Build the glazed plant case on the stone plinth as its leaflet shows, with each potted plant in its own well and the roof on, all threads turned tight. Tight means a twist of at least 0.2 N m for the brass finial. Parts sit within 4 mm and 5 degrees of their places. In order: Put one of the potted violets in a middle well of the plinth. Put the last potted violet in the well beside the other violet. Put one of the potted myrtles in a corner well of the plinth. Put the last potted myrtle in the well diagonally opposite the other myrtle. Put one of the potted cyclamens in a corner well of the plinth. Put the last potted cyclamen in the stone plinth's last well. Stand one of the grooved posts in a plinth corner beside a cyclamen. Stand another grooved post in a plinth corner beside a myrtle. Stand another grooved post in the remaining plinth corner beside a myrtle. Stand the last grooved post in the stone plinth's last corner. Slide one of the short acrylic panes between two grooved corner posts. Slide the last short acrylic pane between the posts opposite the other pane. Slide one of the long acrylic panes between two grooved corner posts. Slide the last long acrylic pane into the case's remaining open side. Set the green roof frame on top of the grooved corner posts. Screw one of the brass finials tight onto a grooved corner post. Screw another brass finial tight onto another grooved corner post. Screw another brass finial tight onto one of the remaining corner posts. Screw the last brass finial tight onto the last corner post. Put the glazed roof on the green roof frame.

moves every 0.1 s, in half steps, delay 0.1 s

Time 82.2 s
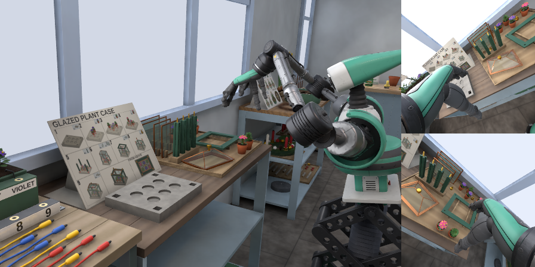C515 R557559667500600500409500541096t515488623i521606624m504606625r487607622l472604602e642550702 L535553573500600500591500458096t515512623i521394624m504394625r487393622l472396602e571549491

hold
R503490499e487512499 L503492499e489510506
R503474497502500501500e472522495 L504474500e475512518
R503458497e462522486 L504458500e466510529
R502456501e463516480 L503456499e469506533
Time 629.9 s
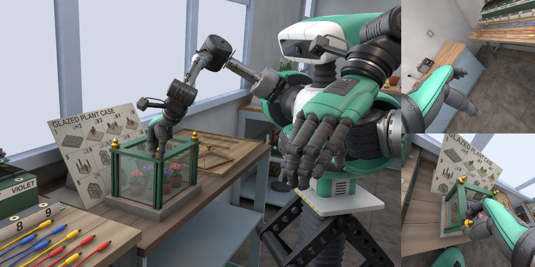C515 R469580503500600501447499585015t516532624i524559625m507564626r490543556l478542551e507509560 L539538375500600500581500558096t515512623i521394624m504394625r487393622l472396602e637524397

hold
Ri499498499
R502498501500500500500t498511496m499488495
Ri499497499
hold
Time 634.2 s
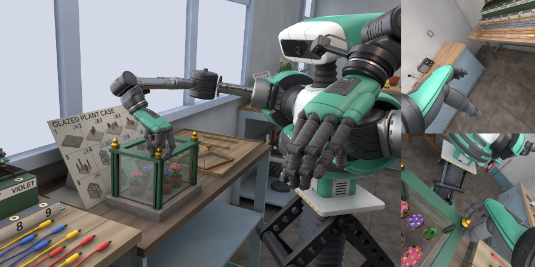C515 R469579503501600500595499468023t515529624i524567625m506567625r490541566l479539560e499536568 L540538375500600500581500558096t515512623i521394624m504394625r487393622l472396602e637524397

R500500500499552502500t500499500i499500500m500501500
R499500502499580502500t500506498i499497499m500499499l500501499
R499498502499602502500t501515497i499493499m500495498r500500497l501500497e526492598
R501498503500612500500t502520494i499491498m499491497l501500497
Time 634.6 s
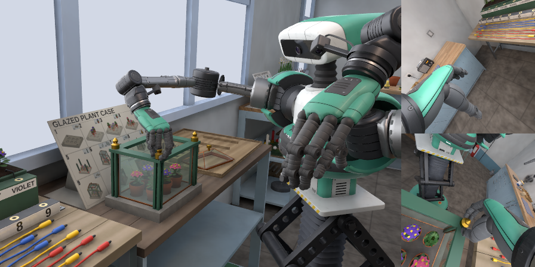C515 R469580503500600501578501437022t515529624i523566625m506565625r490541566l479539560e501536578 L540538375500600500581500558096t515512623i521394624m504394625r487393622l472396602e637524397

R502498501500614500500t503517495i499490498r500500497l501500497e543478594
R503498499497614501500t504517495i499489497m500493498r499500497l501500497
R503498499497612501500m500494498e546454562
R502498496498604504500t508517495r500500497l500500498
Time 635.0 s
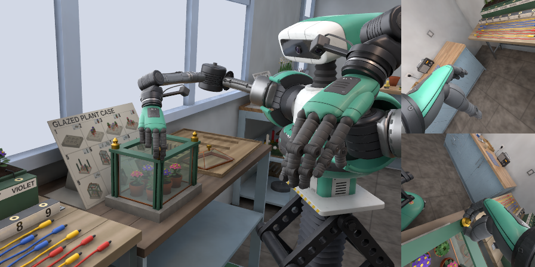C515 R469580503501600502511502401016t511532623i525565625m506561624r490541562l479539556e509532596 L540538375500600500581500558096t515512623i521394624m504394625r487393622l472396602e637524397

R499498497499598502500t511517495l500500498e530438517
R496500498500474500500t513517495i495491497r500501497l500501498e492516494
hold
hold
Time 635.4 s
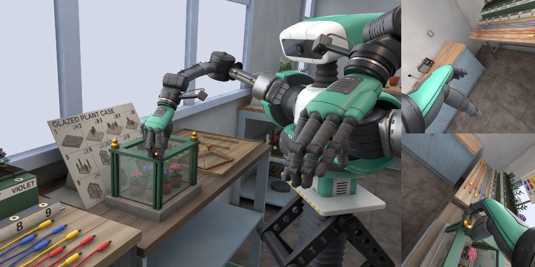C515 R470580503501600502461502408017t510531624i527563625m505564625r490541558l479539553e514524601 L541537375500600500581500558096t515512623i521394624m504394625r487393622l472396602e637523397

Rr500501498l500501499
hold
R496500498499500502500t502511497i497494498m500495498r500501500
R496500498499498502500t500502500i500499500m500499500r500499501l500499501
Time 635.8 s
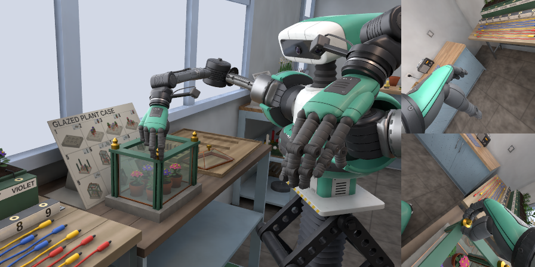C515 R470580503501600501487501401018t517531624i526564625m505563625r490542556l479541551e512529600 L540538375500600500581500558096t515512623i521394624m504394625r487393622l472396602e637524397

R494498498498490504500t500499500i500501500m500501500
R495496496499478502500t500498500i500502500m500502500
R497494497499470502500t500498500i500503500m500502500
R499496497500478500500t500498500i500503500m500503500
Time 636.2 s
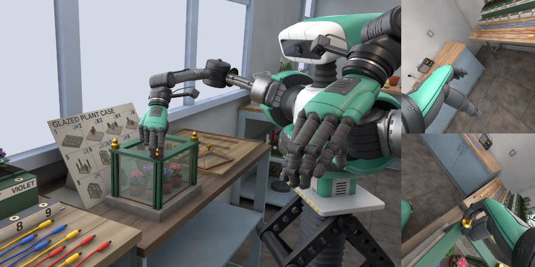C515 R469579503499600500494500400021t517528625i526565625m505564625r490541557l478540552e511530599 L540538375500600500581500558096t515512623i521394624m504394625r487393622l472396602e637524397

R498498499500490500500t499496499i500505500m500505500r500500502l501500502
R501502498t499496499i499503500m501505500r500498503
Rr500499505l500499505
R500502500t499499500i499500500
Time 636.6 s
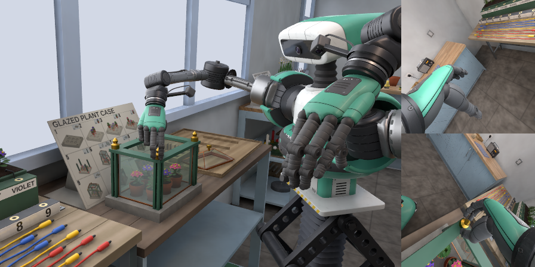C515 R469579502499600500504500400031t516524624i525570626m505569625r490540559l479540554e510531598 L540538375500600500581500558096t515512623i521394624m504394625r487393622l472396602e637524397

Ri499500500l500500503
Rr500500502l501500502
R502500501r500500502
Rr500500502
Rl500500501
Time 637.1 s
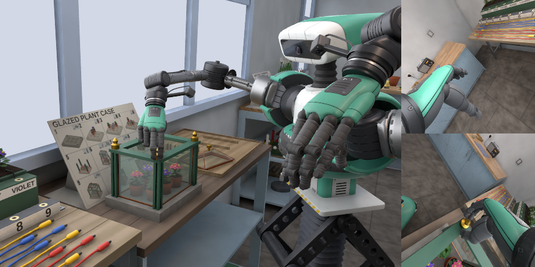C515 R469579502499600500504500400033t515523624i524570626m506570625r490540564l479539559e510531598 L540538375500600500581500558096t515512623i521394624m504394625r487393622l472396602e637524397

Rr500500501
R502500501
R506498502
hold
hold
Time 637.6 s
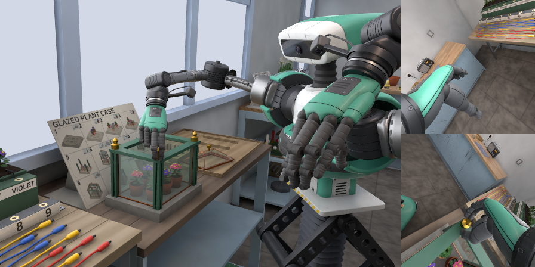C515 R469579503499600500504500400033t515523624i524570626m506570625r490540566l479539560e510531598 L540538375500600500581500558096t515512623i521394624m504394625r487393622l472396602e637524397

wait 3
R499500502t500504500i500495500m500496500
Rt500509500i500489500m500490500
Rt500511500i500488500m500488500
R500500500t500509500i500494500m500495500
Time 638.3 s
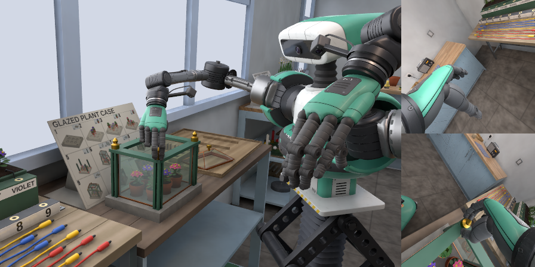C515 R469579503499600500504500400024t515527624i524565626m506566625r490540566l479539560e510531598 L540538375500600500581500558096t515512623i521394624m504394625r487393622l472396602e637524397

Rt501508498i499496498m500497498l500500499
Rt502521493i498490496m499491495r500501498l500500498
Rt504531486i497484493m499485492r500500497l501500497
Rt503531486
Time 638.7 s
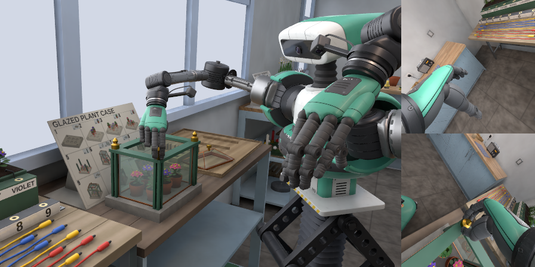C515 R469579503499600500504500400017t515530624i525561625m506563625r490540564l479539558e510531598 L540538375500600500581500558096t515512623i521394624m504394625r487393622l472396602e637524397

Rt503532486i496482494m500483493r500500497l501501497
Rr500500497
Ri496482493r500500497l500500498
Rr500500497l500500498
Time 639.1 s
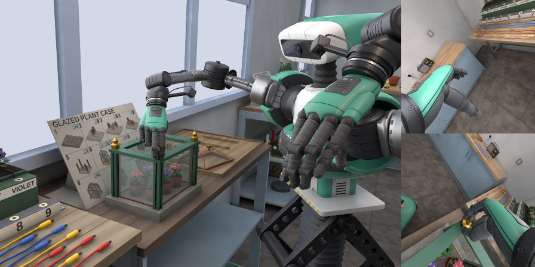C515 R469579503499600500504500400016t515530624i524560626m507562625r491540561l479540555e510531598 L540538375500600500581500558096t515512623i521394624m504394625r487393622l472396602e637524397

hold
Rt503527489i497486495m498487494r499501497l500501498
R500500500500510500500t502523492i498489496m499489495
R500500500500524500500e511486511
R500500500500534500500t503524491r500502499l500501499
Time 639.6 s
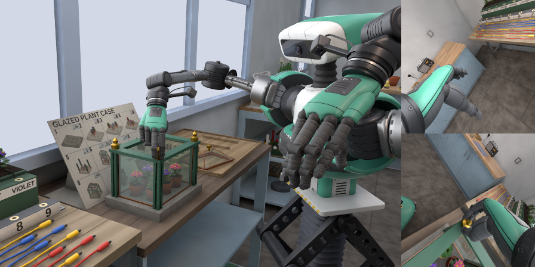C515 R469579503500600500500500400016t515530624i525560626m506562625r490541557l479540552e510531599 L540538375500600500581500558096t515512623i521394624m504394625r487393622l472396602e637524397

R500500500500536500500
R500498500500536500500t503525491i497488496m499487495l500501499
R500498500500538500500
R500498500500538500500t504526490i497487495m499487494r500501499e511474505
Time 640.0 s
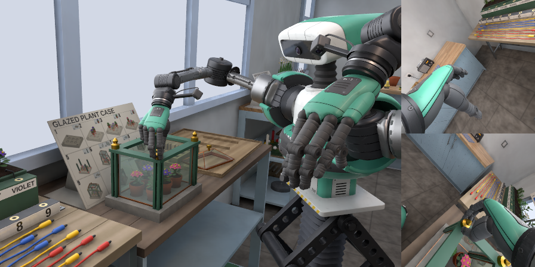C515 R469579503500600500475500403016t515530624i525560626m507562625r490542556l478541551e513528601 L540538375500600500581500558096t515512623i521394624m504394625r487393622l472396602e637524397

R500500500500538500500t504527490m499486494
R501498498500538500500i496486495
R501498498500538500500t504528489
R500498500500538500500t504530488i497485494m499485493
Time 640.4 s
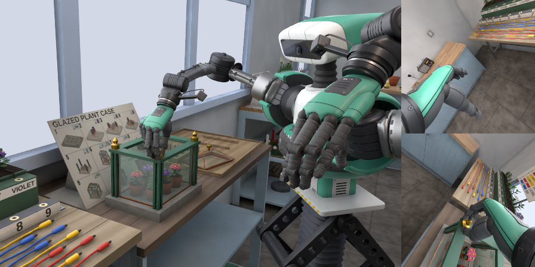C515 R469579503500600500450500413016t515530624i524560626m507562625r490543555l478542551e515523602 L540538375500600500581500558096t515512623i521394624m504394625r487393622l472396602e637524397

R500498500500538500500t505533486i497483493m499484492
R500498500500538500500e503474488
R501498498500538500500
R501498498503538499500
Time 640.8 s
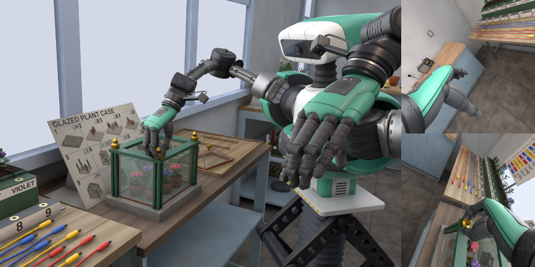C515 R469580503500600499430499429016t515530624i524560626m507562625r490543555l478542551e516520601 L540538375500600500581500558096t515512623i521394624m504394625r487393622l472396602e637524397

R500498500501538498500
R502498501500538500500
R502498501500538500500
R503498499500538500500
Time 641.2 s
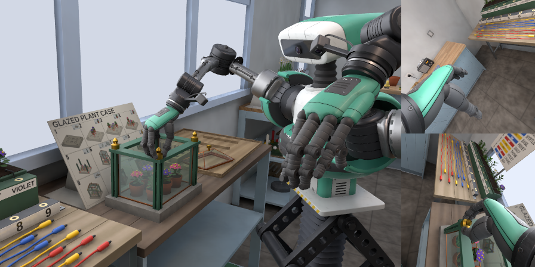C515 R469580503500600500414499450016t515530624i524560626m507562625r490543555l478542551e515516598 L540538375500600500581500558096t515512623i521394624m504394625r487393622l472396602e637524397

R501498498500536500500e494478472
R501498498500536500500
R502498501501538498500
R503498499501538498500
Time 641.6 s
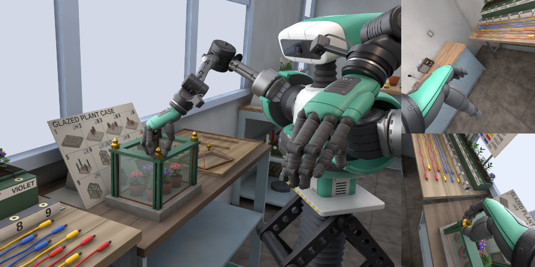C515 R469580503499600499404499473016t515530624i524560626m507562625r490543555l478542551e514513593 L540538375500600500581500558096t515512623i521394624m504394625r487393622l472396602e637524397

R503498499501538498500
R503498499500538500500
R503498499500538500500
R501498498501536498500e495484461
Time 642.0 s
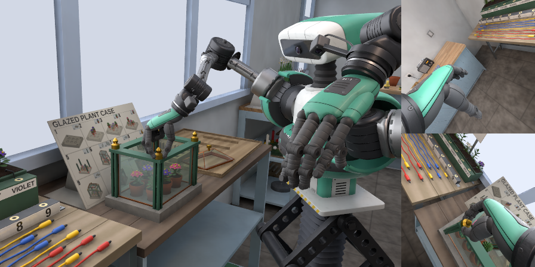C515 R469580503499600499400499500016t515530624i524560626m507562625r490543555l478542551e512510587 L540538375500600500581500558096t515512623i521394624m504394625r487393622l472396602e637524397

R501498498501536498500
R503498499501538498500
R502498501500538500500
R500498500500538500500
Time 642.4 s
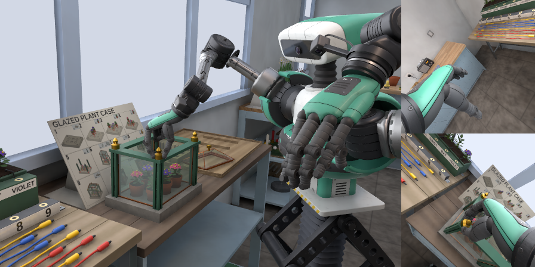C515 R469580503500600500403500526016t515530624i524560626m507562625r490543555l478542551e511508579 L540538375500600500581500558096t515512623i521394624m504394625r487393622l472396602e637524397

R501498498501538498500
R503498499501538498500
R503496499501536498500
R503496499500526500500
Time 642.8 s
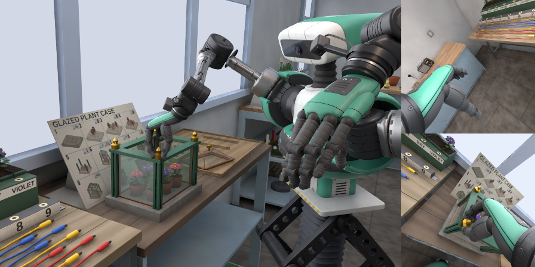C515 R469580503500600500413500550016t515530624i524560626m507562625r490543555l478542551e509508572 L540538375500600500581500558096t515512623i521394624m504394625r487393622l472396602e637524397

Re501494487
hold
hold
hold
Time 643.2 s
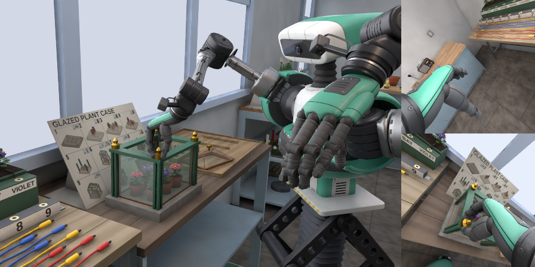C515 R469580503499600500418499557016t515530624i524560626m507562625r490543555l478542551e509507569 L540538375500600500581500558096t515512623i521394624m504394625r487393622l472396602e637524397

R501498498501498498500t503521493i498490497m499490496
R501496498501494498500t501504499i500498499m500498499
R501494498500480500500t500499500i500501500m500501500
R500494500500464500500t500499500i500501500m500501500
R500494500500438500500t500498500i499501500m500501500
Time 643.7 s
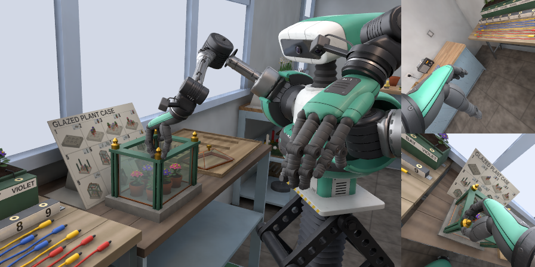C515 R469579503500600501415500552019t515528624i525562626m506564626r490543555l478542551e509507570 L540538375500600500581500558096t515512623i521394624m504394625r487393622l472396602e637524397

R499496502500414500500t500498500i500502500m500502500e516510580
R499498502500400500500t500494499i500509499m500507499r500498502l500499502
R501500503500396500500t500494499i500508499r500499503l500499503e522528592
R501500503499396497500t500497500m500503500r500498507l501498506
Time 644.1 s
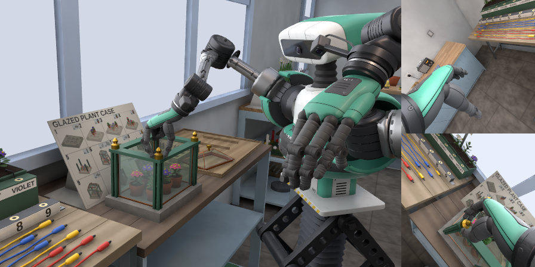C515 R469579503500600501400500502026t515525624i524565626m506567625r490542556l478541551e511509584 L540538375500600500581500558096t515512623i521394624m504394625r487393622l472396602e637524397

R499500502498398499500t500500501i500501500l500500504
R499500502498402499500r500499503l500500502
R499500502500404500500t500501500r500500502l500500502e506540537
R498500499498406499500t500501500r500500502
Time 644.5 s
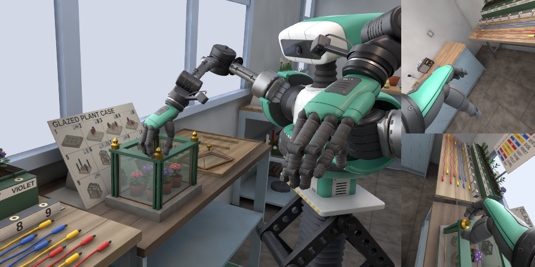C515 R469579503500600501422501437033t515522625i524571625m506571625r490540563l478540556e515518599 L540538375500600500581500558096t515512623i521394624m504394625r487393622l472396602e637524397

R498500499498406499500e484562508
R499502502498404499500r500500502l501500501
R499504502499400497500
R500504500499422497500l500500501
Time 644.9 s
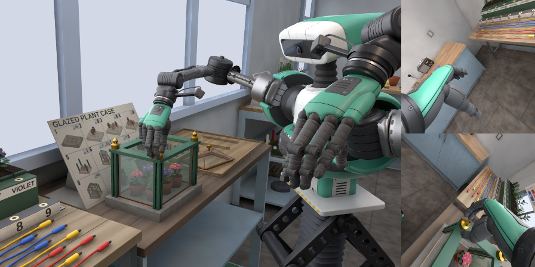C515 R469578503499600501476501403032t515523624i524570625m506570625r490540565l478540558e513528601 L540538375500600500581500558096t515512623i521394624m504394625r487393622l472396602e637524397

R501506498499460497500l500499501
hold
R502502501500498500500
R502500501500500500500
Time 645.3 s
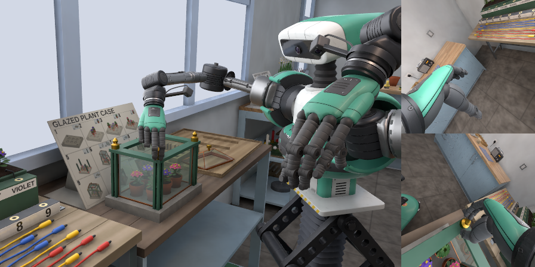C515 R469579503500600500511500401032t515523625i524570625m506570625r490540566l479539559e509533597 L540538375500600500581500558096t515512623i521394624m504394625r487393622l472396602e637524397

hold
hold
hold
hold
Rt500504500i500497500m500496500
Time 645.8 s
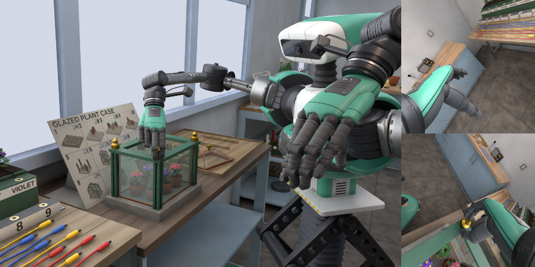C515 R469579503500600500511500401032t515523625i524570625m506570625r490540566l479539560e509533597 L540538375500600500581500558096t515512623i521394624m504394625r487393622l472396602e637524397

Rt500509500i500492500m500491500
Rt500512500i500489500m500488500
Rt500503499i499499500m500499499
Rt502513495i498497498m500497497r500500498l500501498
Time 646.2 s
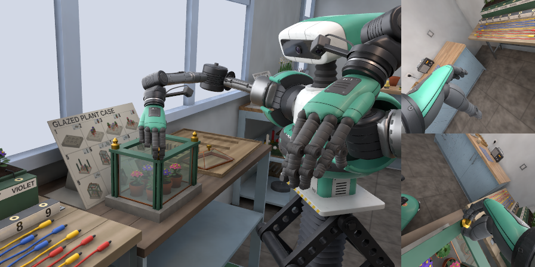C515 R469579503500600500511500401019t515529625i525563626m506562626r490540566l479539560e509533597 L540538375500600500581500558096t515512623i521394624m504394625r487393622l472396602e637524397

Rt503526490i498491496m499491495r500500497l501500497
Rt504531487i498486495m499487494l501500497
Rr500500497l501501497
Rt503530487i498484495m500487494r500500497l500500498
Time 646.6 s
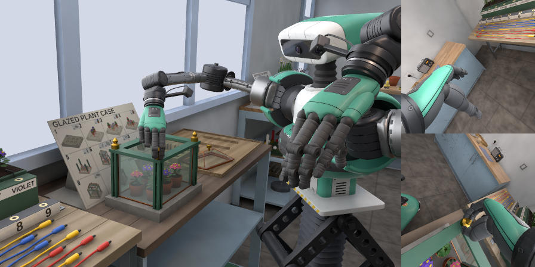C515 R469580503500600500511500401016t515532624i524564625m506562624r490540563l479539556e509533597 L540538375500600500581500558096t515512623i521394624m504394625r487393622l472396602e637524397

Rr500500497l500500498
Rr500500497l500500498
Rl500501498
R503498499500508500500r499501498l500501498
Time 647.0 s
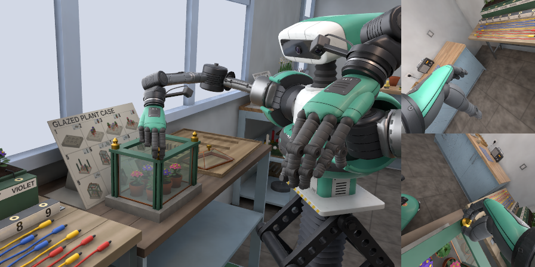C515 R469580503500600500511500401016t515532624i525563625m506562624r491540559l479540553e509533597 L540538375500600500581500558096t515512623i521394624m504394625r487393622l472396602e637524397

R503498499500522500500
R501498498500538500500e515482521
R501498498500552500500r500501499l500501499
R501496498500562500500
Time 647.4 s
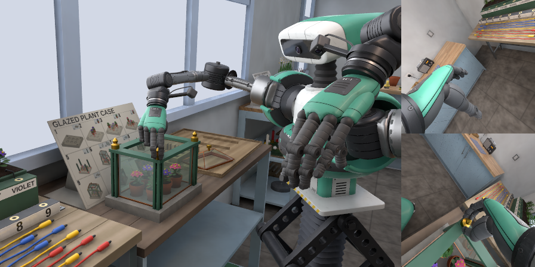C515 R469580503500600500493500400016t513532624i525562625m506562624r490541558l478541552e510532599 L540538375500600500581500558096t515512623i521394624m504394625r487393622l472396602e637524397

R501498498500566500500
R499498497500566500500t507530487m499486494r500501499e515464506
R499496497500566500500
R499496497499560502500
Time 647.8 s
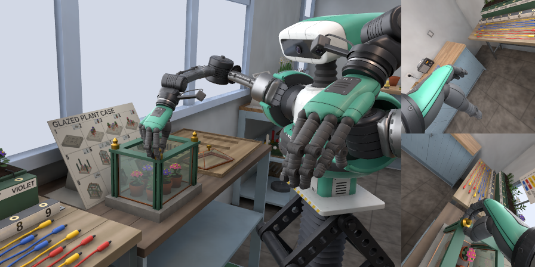C515 R469580503500600500451500413015t511532623i525562625m506562624r490542556l478542551e514526602 L540538375500600500581500558096t515512623i521394624m504394625r487393622l472396602e637523397

R499496497501550503500
R499496497502542501500t509531487r500501499
R498496499500538500500e499474482
R498496499500538500500t511531487i496486494
